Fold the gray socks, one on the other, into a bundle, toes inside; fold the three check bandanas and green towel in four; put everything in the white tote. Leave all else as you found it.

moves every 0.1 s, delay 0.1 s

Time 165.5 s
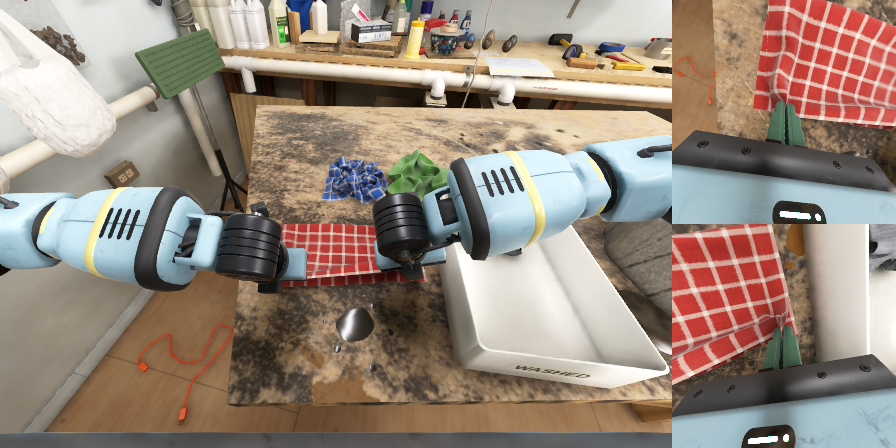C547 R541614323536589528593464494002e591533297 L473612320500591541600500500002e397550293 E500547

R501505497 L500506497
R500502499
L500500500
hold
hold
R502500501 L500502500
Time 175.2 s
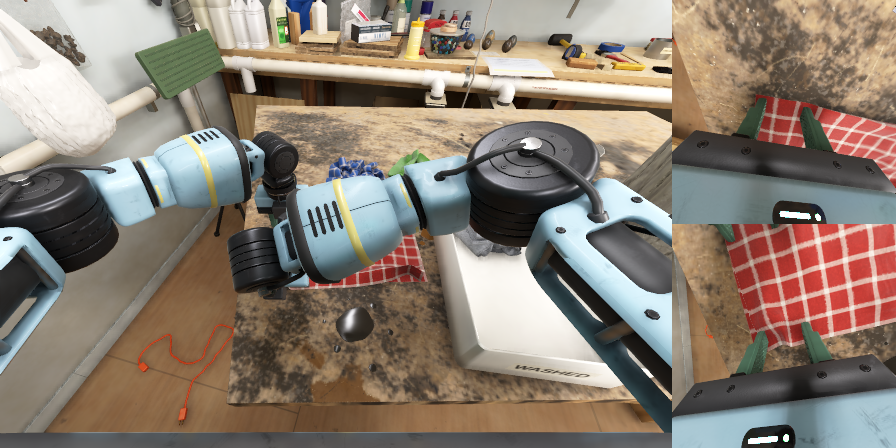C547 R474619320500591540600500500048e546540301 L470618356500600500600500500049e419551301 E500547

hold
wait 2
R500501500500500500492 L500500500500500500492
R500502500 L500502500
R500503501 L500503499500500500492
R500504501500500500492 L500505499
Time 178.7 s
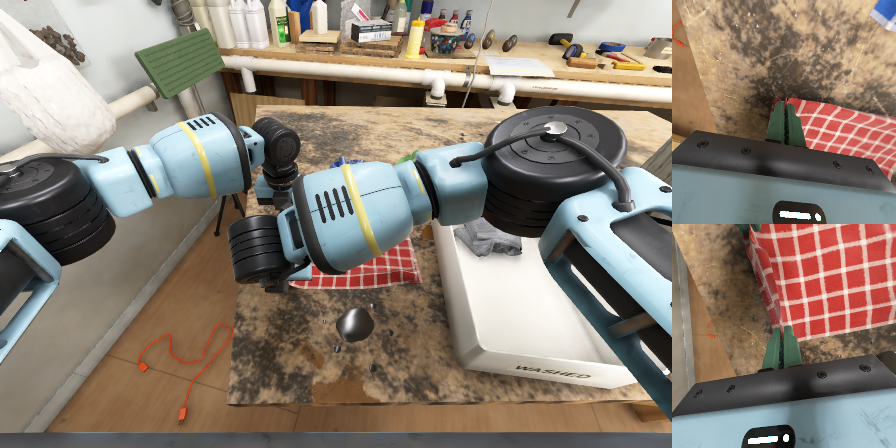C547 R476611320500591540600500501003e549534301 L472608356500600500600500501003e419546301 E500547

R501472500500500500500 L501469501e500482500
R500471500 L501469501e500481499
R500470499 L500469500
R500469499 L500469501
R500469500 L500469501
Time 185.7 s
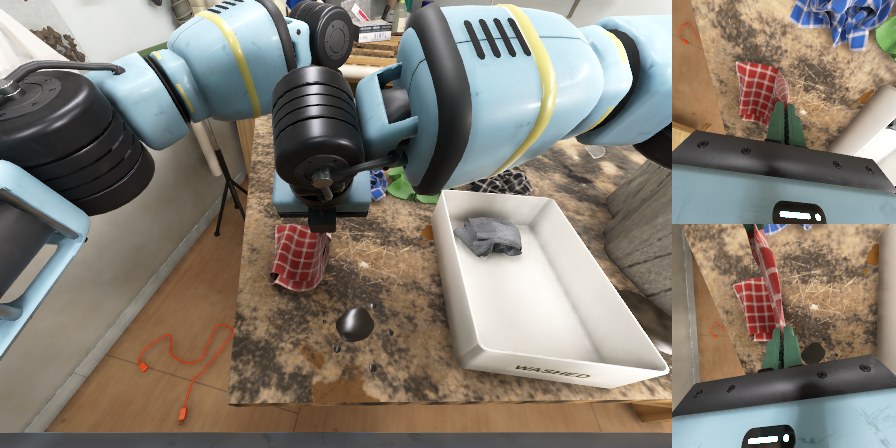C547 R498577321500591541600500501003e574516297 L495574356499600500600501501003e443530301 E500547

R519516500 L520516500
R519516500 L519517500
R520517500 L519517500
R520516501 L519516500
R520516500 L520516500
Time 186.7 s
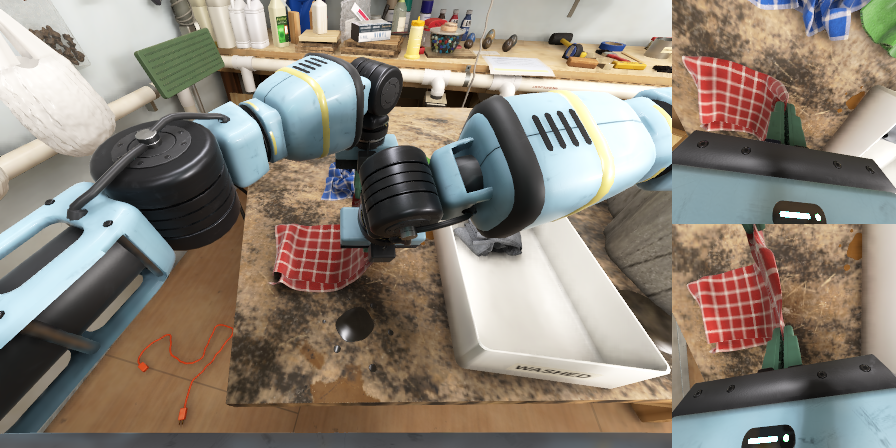C547 R515591321500591541600500501003e591523295 L513589356499600500600501501003e463537298 E500547

hold
R500500500
hold
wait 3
R504500500500501498500 L504500500501500497500
R509500501501503495500 L509500500502500493500
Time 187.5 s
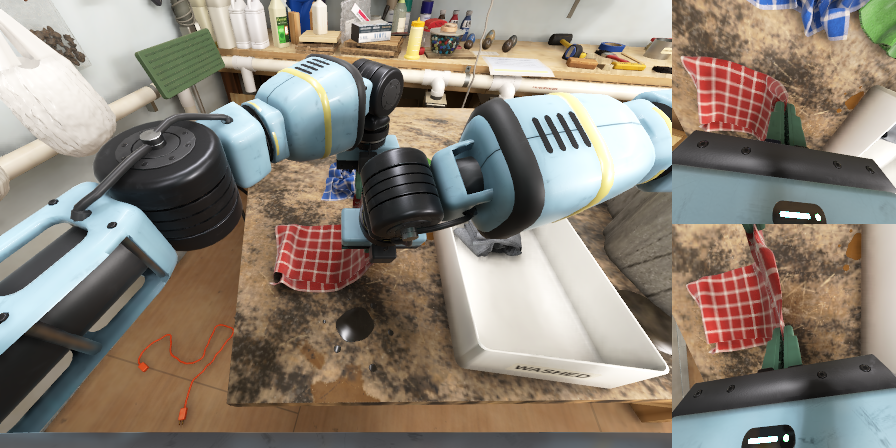C547 R515591321500591541600500501003e591523295 L513589356499600500600501501003e463538298 E500547

R513500501501504492500 L513500500502501490500
R516500500501504490500 L516500500502501488500
R517500500502505489500 L518499500503500487500
R517500500502505489500 L516499500503500488500
R513500501501504491500 L513500500502500490500
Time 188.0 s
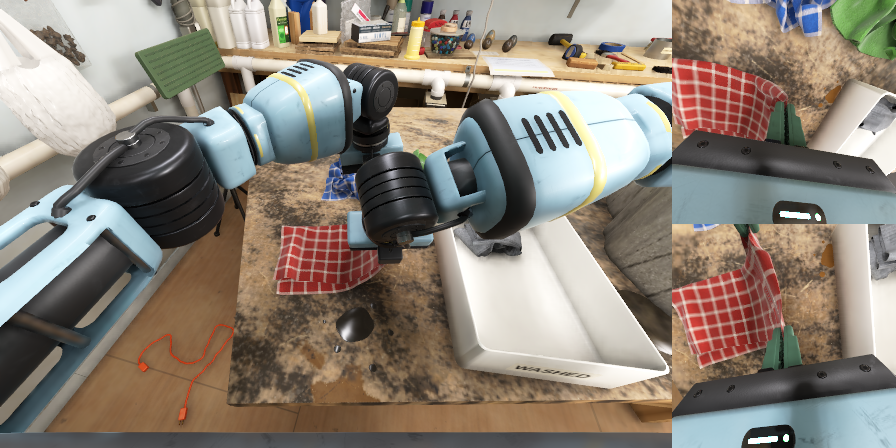C547 R523591321518589542598483493003e587520295 L521589356519598505598481499003e454540301 E500547

R510500501501503494500 L510500500502500493500
L506499500501500496500
R502500499500501499500
hold
hold
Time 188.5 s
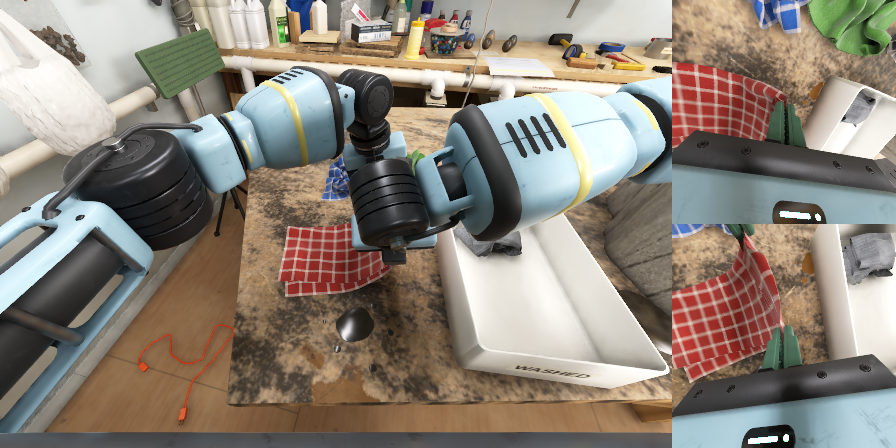C547 R527591321527587542596476488003e586520296 L525589356528596507596472499003e452541301 E500547

hold
R493499500500499501500 L494501499500500502500
R486498499499498503500 L488501499499500504500
R479497498498497505500 L481501499499500506500
R476498498498497506500 L478501499498500507500
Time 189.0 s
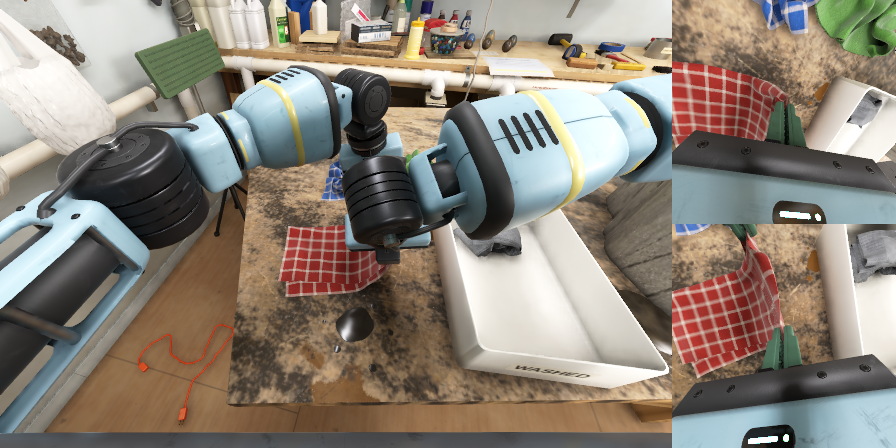C547 R522591321522588542598480491003e584520296 L520589356523597506597477499003e450541302 E500547

R476499499498497506500 L478501499498500507500e493493501
R477500499499497506500 L479501499498500507500
R477503499499497506500 L478503499498500507500
R478507500500498505500 L478507499498500506500
R479510500500498505500 L479511500499500506500
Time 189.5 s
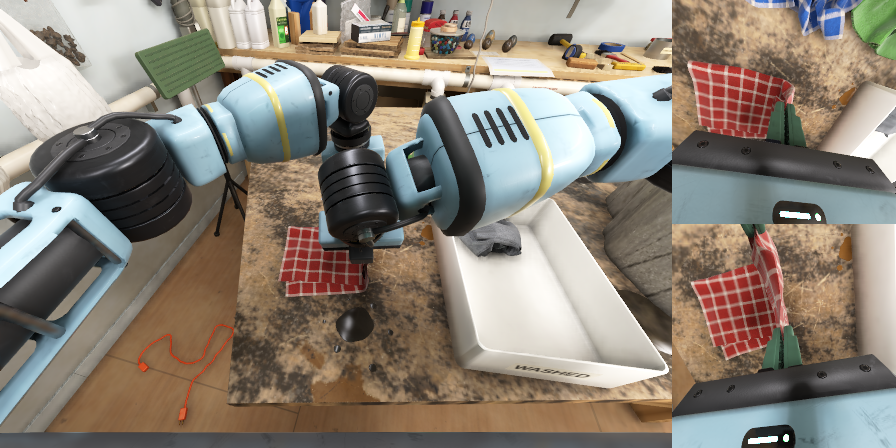C547 R509592320511591540599490496003e578523298 L508591355511599503599489500003e445539302 E500547

R479513500500498505500 L479514500499500506500
R480516500500498505500 L480516500499500506500
R481517500500497505500 L481517500498500505500
R482517500500498504500 L481517500499500504500
R482516500500499503500 L481516500499500503500
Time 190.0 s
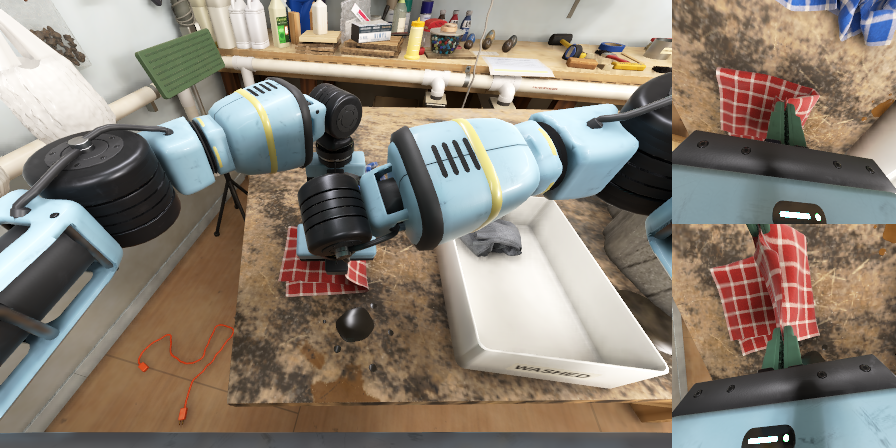C547 R498600320502591540600498500003e572530301 L497599355501600501600499500003e440542303 E500547

R482516499 L483516500
R484516500 L483516500e485505500
R485517500 L485517500e485505499
R485517500 L485518500e486507499
R486518500 L487519499
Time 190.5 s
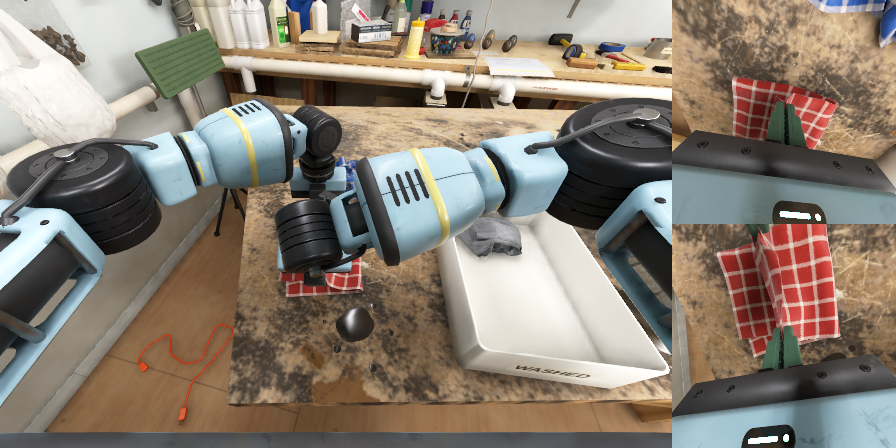C547 R490609320500591540600499501003e563536302 L489608355500600500600500500003e433546303 E500547

R488518500 L488519499
R491515499 L491515500
R494510500 L493511500
R497506500 L497506500
R499502500
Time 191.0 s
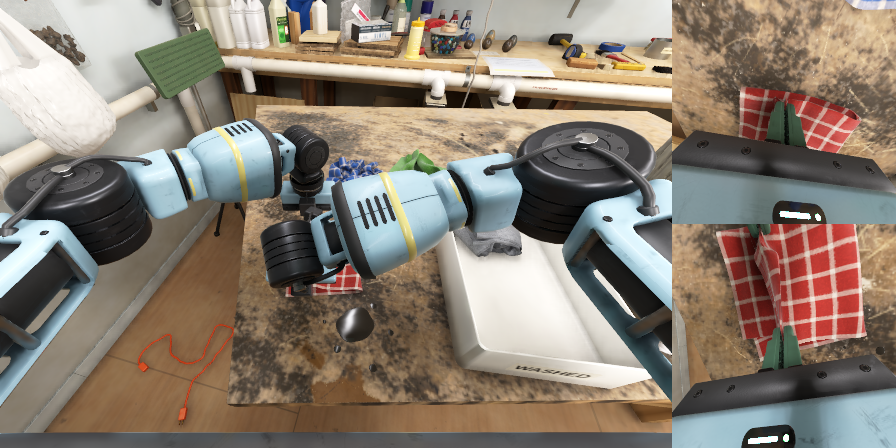C547 R485616320500591541600500501003e558540302 L484615355500600500600500500003e430550302 E500547

hold
hold
R500496500500499503500 L500496500500500502500
R500492500500498505500 L500491500500500505500
R501488501500497508500 L500487500501500508500
R500487501500496509500 L500486500500500510500
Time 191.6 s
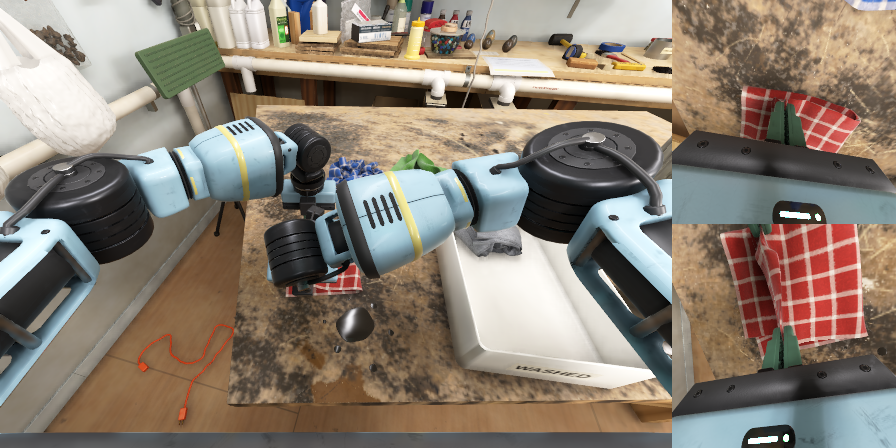C547 R485614320496591541600503502003e561540302 L484614355496600500600504500003e431549302 E500547

R499488501500495510500 L499488500500500511500
R499492500500495510500e520498498 L499491500500500511500
R498496500500496510500 L498496500500500510500
R497498500500496510500 L497498500500500510500
R497500500500496510500 L497500500500500511500
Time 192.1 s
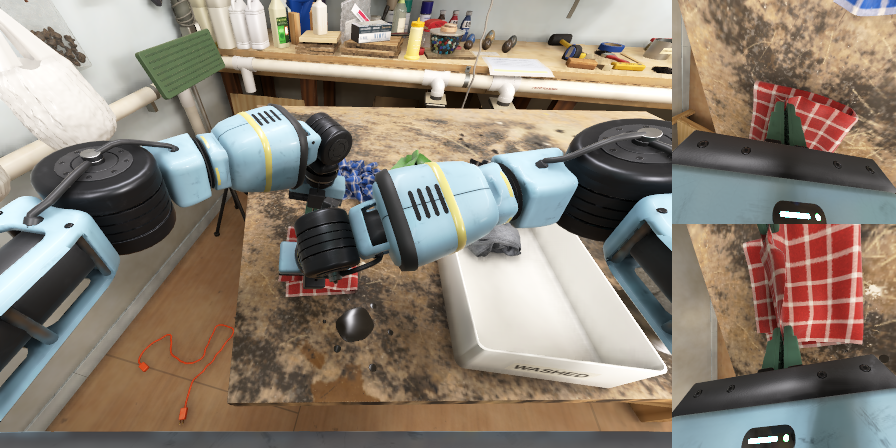C547 R485610321475589539597523510003e574541302 L484609355476597500597524500003e442545303 E500547

R497499500500496510500 L497499500500500511500
R497500500500495509500 L497500500500500511500
R497500500500495509500 L496501500500500511500
R496501500500496510500 L496501500500500511500
R496502500500496510500 L496501500500500510500
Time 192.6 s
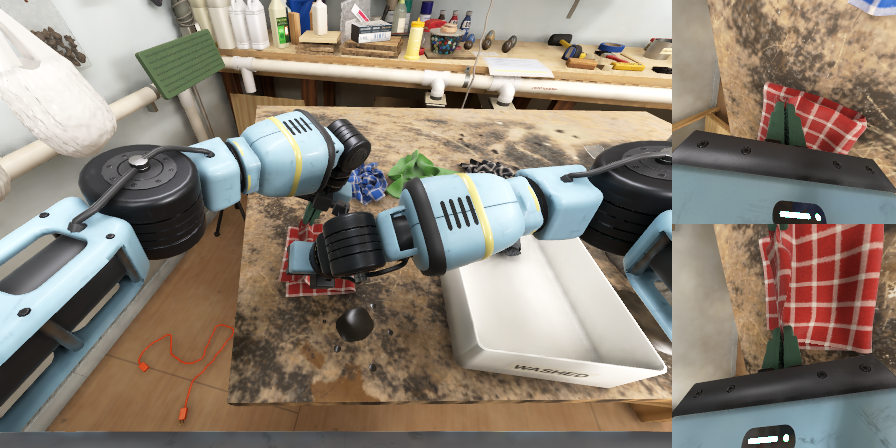C547 R483609321457583536590539518003e583546300 L482609355457590500590543501003e453546301 E500547

R497502500500496508500 L497501500500500508500
R497501500500497506500 L497501500500500506500
hold
hold
hold
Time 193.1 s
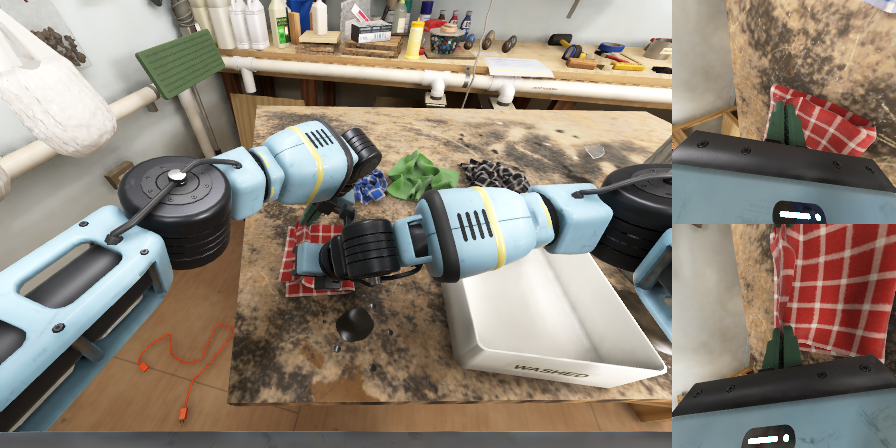C547 R481610320446577534584549522003e586549299 L480609355447585500585553500003e458548300 E500547

hold
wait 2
R500504500 L500504500500500501500
R501508500500500501500 L500508500500500502500
R501510500 L501511500500500502500
R501510500500499502500 L502510500501500502500
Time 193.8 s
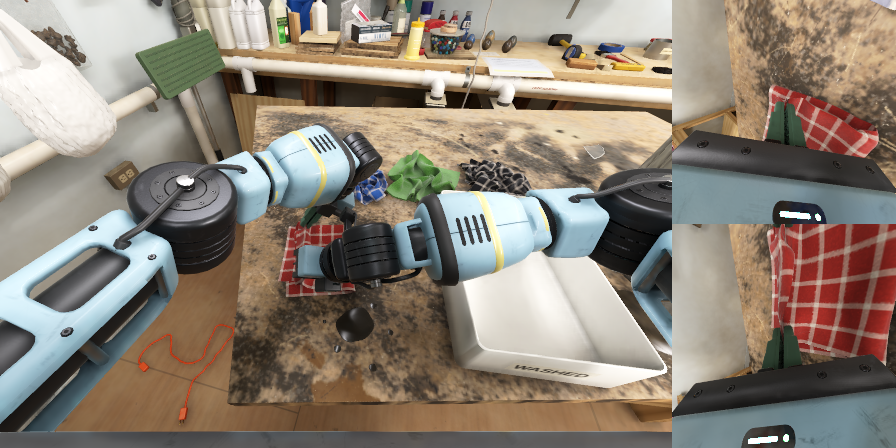C547 R482613321446577534584549522003e586552298 L480612355446584499584554500003e460550299 E500547

R500510499 L501510500501500502500
R501509500500500501500 L501509499
R501505500500500501500 L500506499500501501500
hold
hold
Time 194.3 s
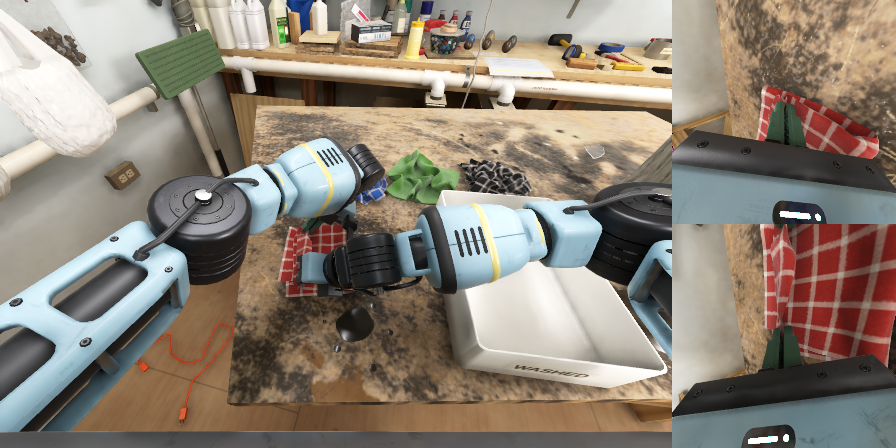C547 R482616320444576534583551523003e587555298 L481616355444583501583556500003e462553298 E500547

hold
R500499500500500500540 L500498501500499500540
R500497501500500500540 L501496501499499500540
R500496501500500500540 L501495500499500500538
R500496500 L501495500
R500496500 L501495501
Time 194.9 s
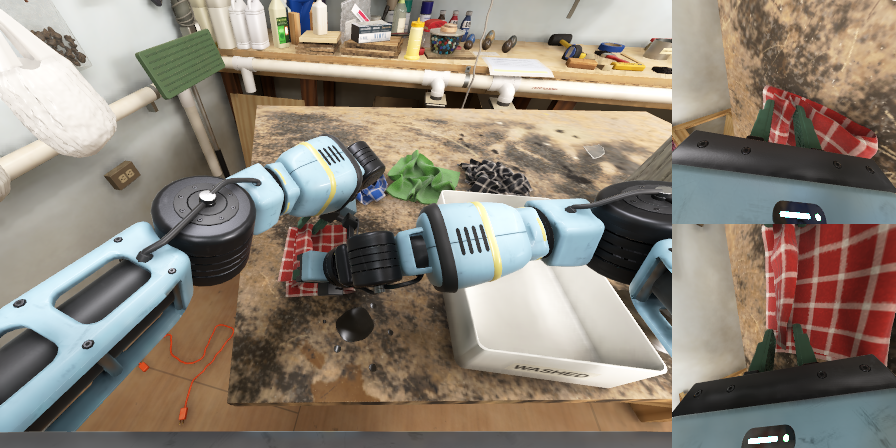C547 R482615321444576534583551523040e588554298 L481614355444583499583556500043e463552298 E500547

R501496500 L501496500
R501497500
L500499500
hold
hold
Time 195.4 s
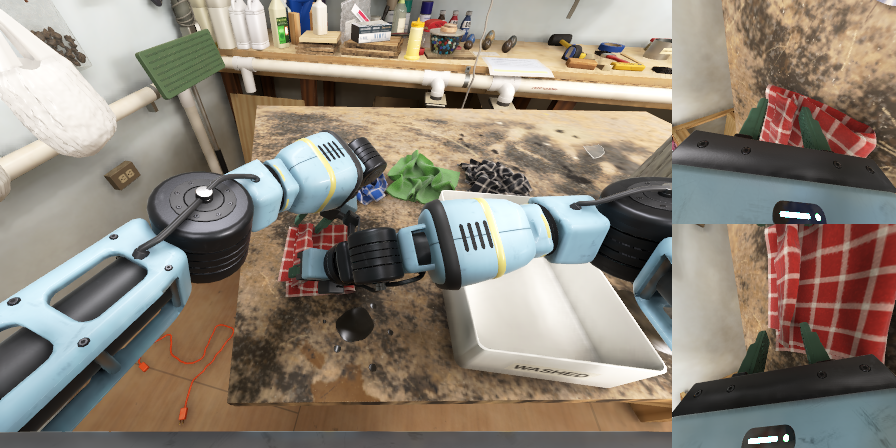C547 R482613320444576534583551523045e588553298 L481613355444583500583556500045e463552298 E500547

R502492500500501497500 L503493500500499497500
R504484499500502494500 L505485500500499493500
R507476498500503492500 L505477500500500489500e476476510
R510474497500504491500e494468503 L506475500500500487500
R513475498500505490500 L505476500500500487500
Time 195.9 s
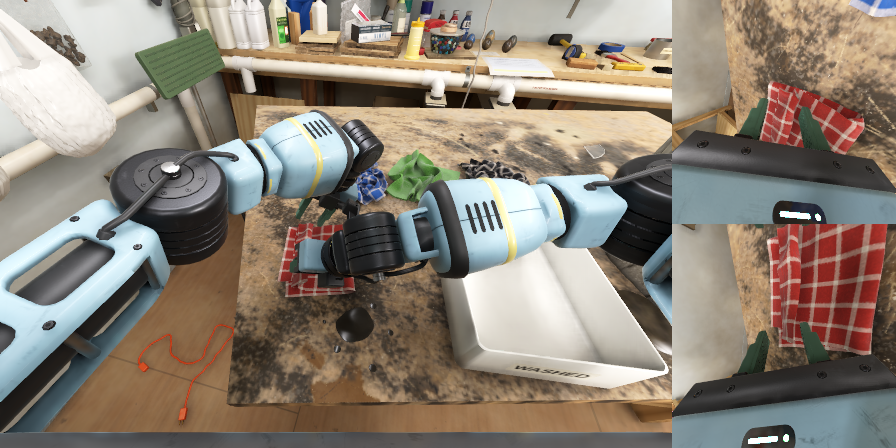C547 R485604320454581536589542519045e586542299 L484604355456590500590544501045e455543301 E500547

R515478498499504490500 L504478500500501488500
R517482498497503491500 L500482499501502490500
R519484497497502493500 L496483499502502492500
R522485497497502493500 L491484498503503493500
R524485497496502493500 L488485497503504494500
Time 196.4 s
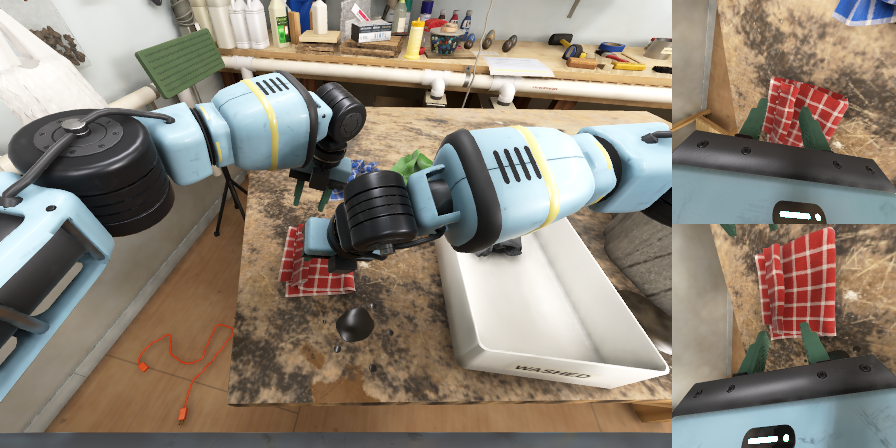C547 R494595318468588535595529513045e587532298 L483594355472596503596528499045e443537302 E500547

R527486498496503494500 L483486497502503494500
R529487498496502494500 L480487496502503494500
R533487498497502493500 L475487495502503494500
R535488498497502493500 L472487493502504494500e457491491
R537489497496502494500 L468489492502504494500e455492488
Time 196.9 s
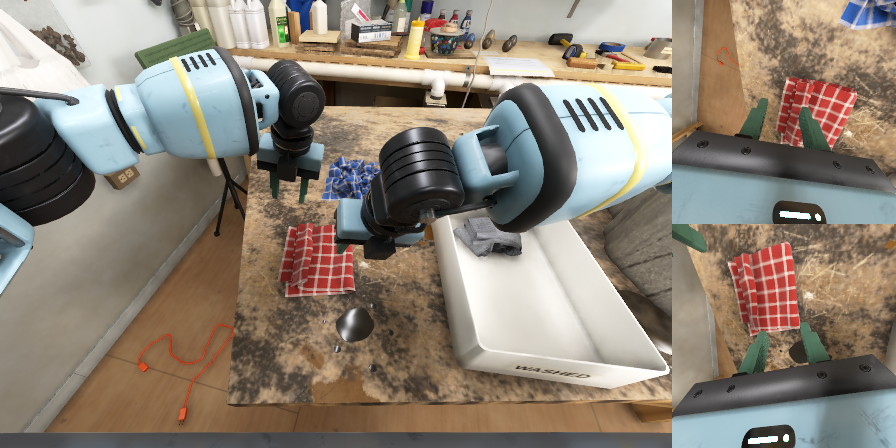C547 R512587317481594530598517507045e598524292 L471586352484598510598517493045e418531300 E500547

R540491497496502494500 L464489492502503494500e453496485
R543493498496502493500e526493482 L461492492502503493500e451499481
R545493498496502493500e525494481 L458492491502503493500
R547494498497503493500e528498479 L454493490502504494500
R548496498497503493500e527499478 L453496490502504494500
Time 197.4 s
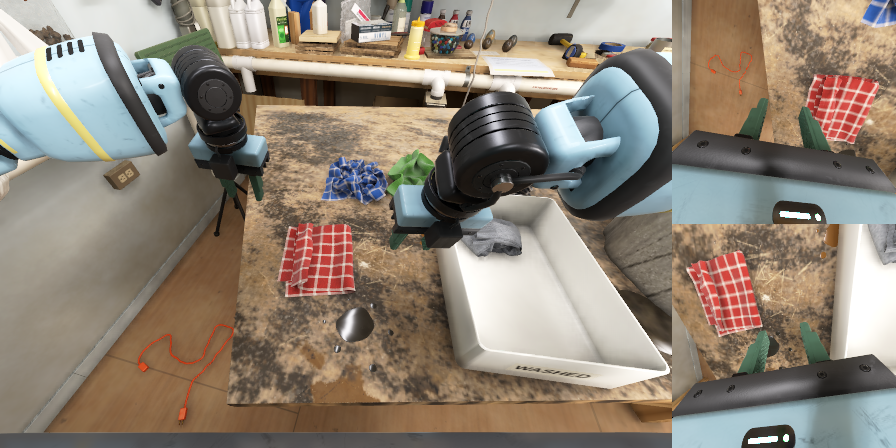C547 R535582316494597524600506503045e613521282 L449581347497599515599505487045e392530289 E500547

R541498498497502495500 L460498491501503495500
R530499499498501496500 L471499493501502497500
R516501500 L485500497
R505501500499500499500 L494500500
hold
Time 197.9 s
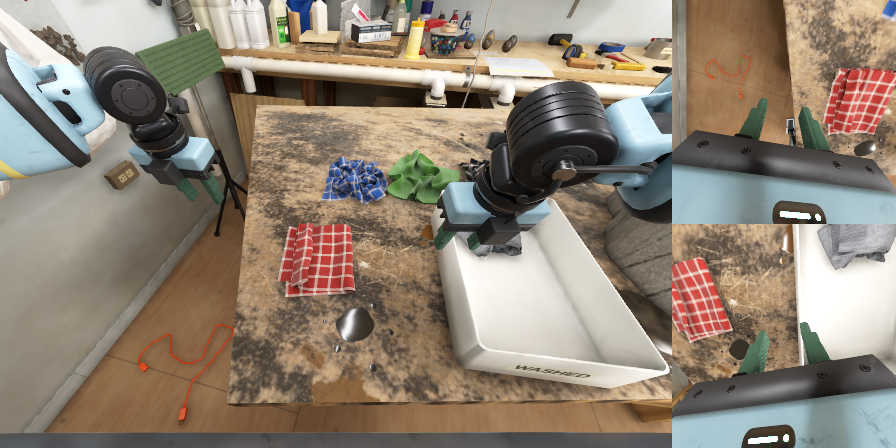C547 R549582315500598521600500501045e620522275 L436581344503598517599500483045e381532280 E500547

R500500501 L500500500
hold
R498500500500500500492 L502500499500499499492
R488501500501500500500 L506502496499499498500
R477503500503500500492 L512504491498498498492
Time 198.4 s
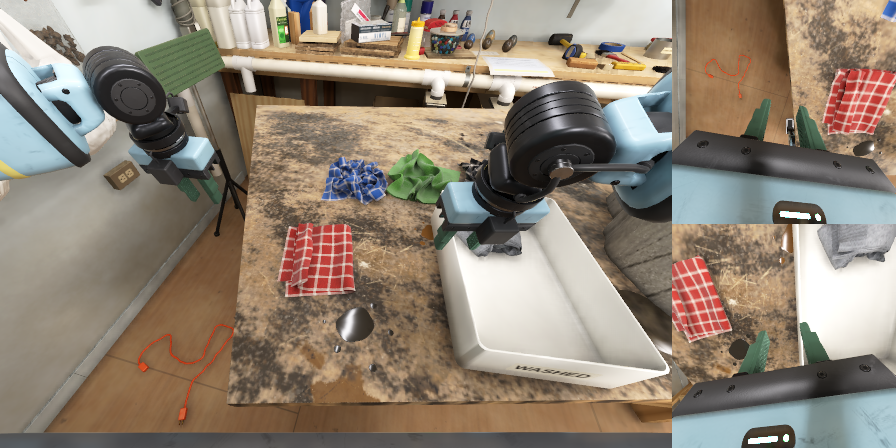C547 R547582315500598521600500501037e619522277 L437581343504599517599499484037e380532281 E500547

R467506500504500500492 L517507487498498497500
R462509500505500500500e469494523 L521510484497497496492
R460511500505500500492 L523512484497497495500
R462513500506500500500 L523513485497497495492
R465516500505500500492 L522517485496496495500
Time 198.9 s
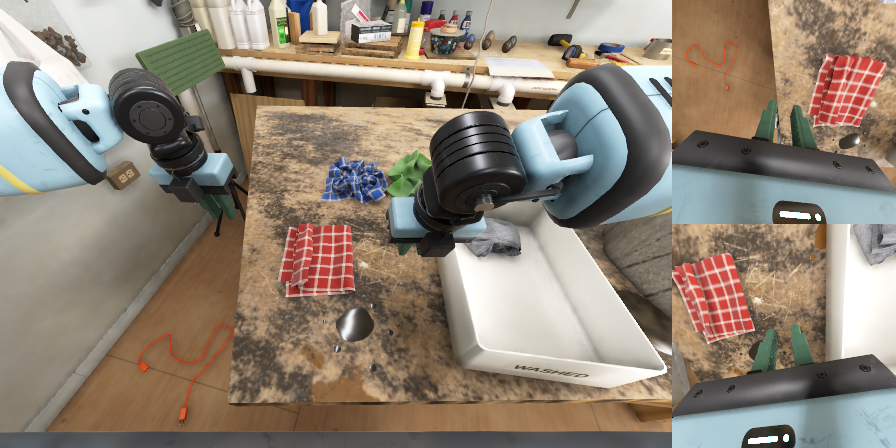C547 R529587315500596529600499501021e606520286 L447586337509599513599492489015e382535282 E500547

R467516500505500501500 L522517487497496495495
R469518501506500501495 L522518487497497495500
R471519501506500500500 L522519488497497495497
R473520501505500500497e469507512 L521521489497497495500e505509505
R475520501505500500500 L520522490497497495500
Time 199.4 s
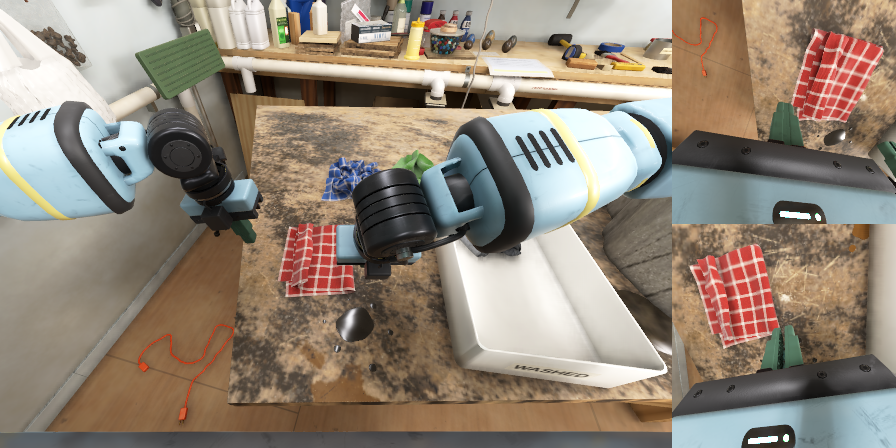C547 R511597316500592539600500500000e585525297 L460597329518598507598482497000e385541285 E500547

R478522501505500500500 L520522490497498496500
R480524501504500501500 L520524491497499496500
R483528502503500501500 L520529492497499496500
R484530502503500500500 L519531493497500497500
R488526501503500500500 L514526495497500498500
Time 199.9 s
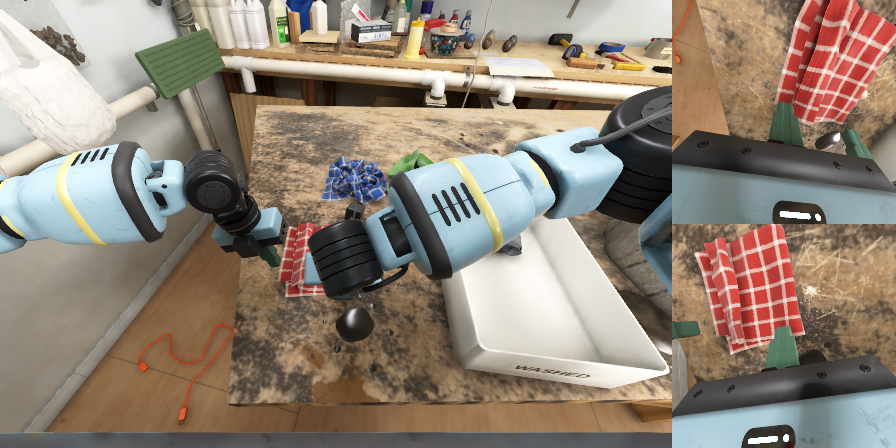C547 R500611316500589545600500500000e571534301 L470611324525597502597475500000e389549288 E500547

R492519501 L510519497498500498500e507508504
R497510500 L505510498
L502503499
hold
R500500500
hold
R500502500
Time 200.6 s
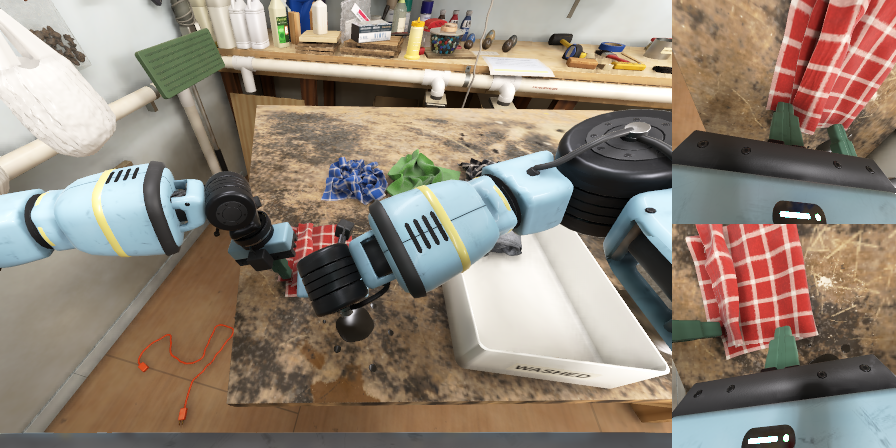C547 R498616316500588547600500500000e569537302 L473616324526596500596474501000e391551289 E500547

R500505500
R500506500
R500506500
R500505500501499500500
R500505499
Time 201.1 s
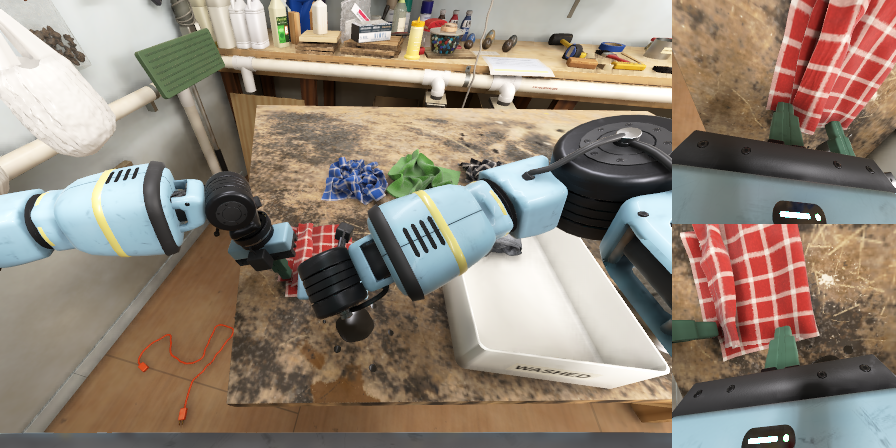C547 R498618317500588547600500500000e568539302 L473616324526596500596474501000e391551289 E500547

R500500500499500500500
hold
hold
hold
hold
hold
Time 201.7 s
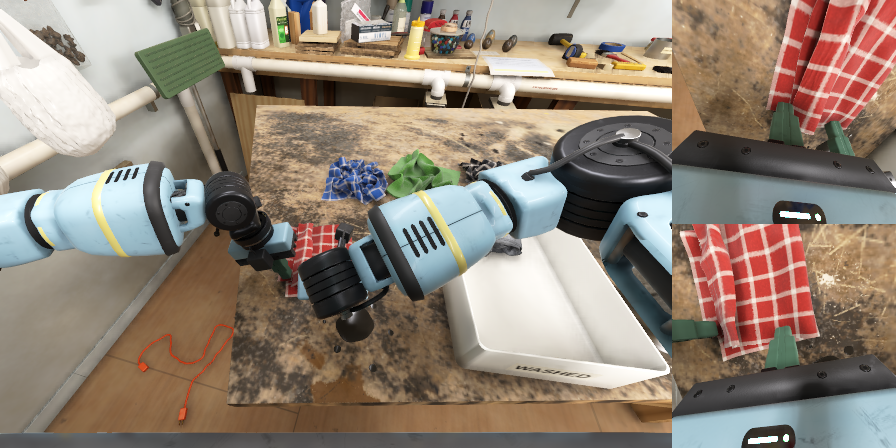C547 R498618316500588547600500501000e568539302 L473616324526596500596474501000e391551289 E500547

L500501500
L500503500
L499505500
L499506500
L499506500
L500506500
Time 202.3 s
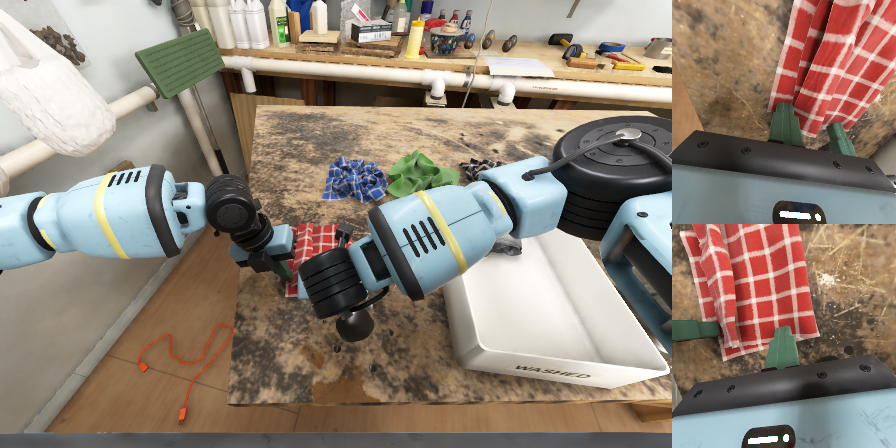C547 R498618316499588547600500501000e568539302 L473618324527596500596473501000e391552289 E500547

L500500500
hold
hold
hold
hold
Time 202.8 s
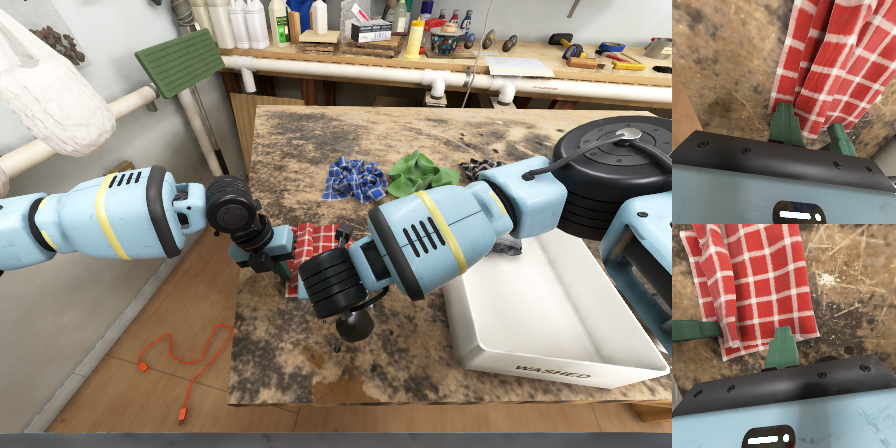C547 R498618316499588547600500501000e568539302 L473618324526596500596474501000e391552289 E500547

hold
hold
R500501500 L500501500
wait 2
L501501497
L501501494
L501501493
L502501493
L502501493
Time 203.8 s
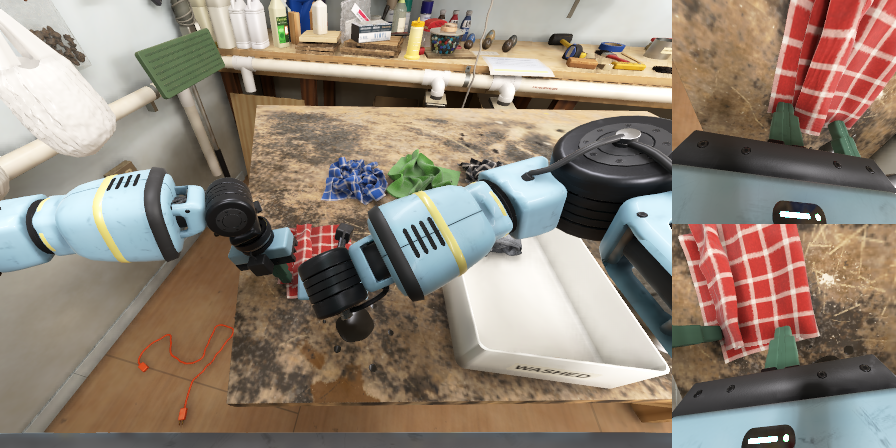C547 R498618316499588547600500501000e568539302 L473618321526596500596474501000e391552289 E500547

L501501493
L501501492
L501501493
L501501496
hold
